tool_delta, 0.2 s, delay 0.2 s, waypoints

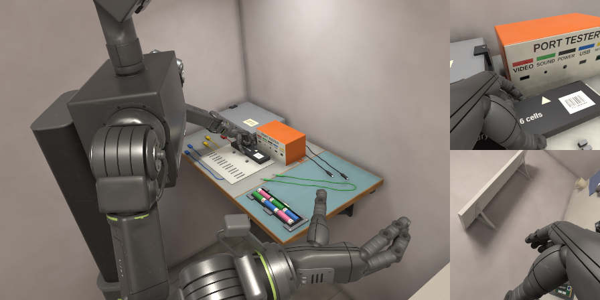R 130 303 316, 59 -13 79, 81 9 -59, 81, tips 13 -10 103, 18 89 104, 3 90 105, -11 90 102, -24 88 86. L 9 782 1255, 32 82 -48, -84 0 -55, 34, tips 13 -7 105, 13 -70 106, 5 -37 59, -8 -34 53, -17 -33 48. Base. Camera 805, -7 52 85, 99 12 0

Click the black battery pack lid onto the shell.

R500500500 L556519502500500499485t501482498i501519497m500500497r500500498l500500499 B500500500
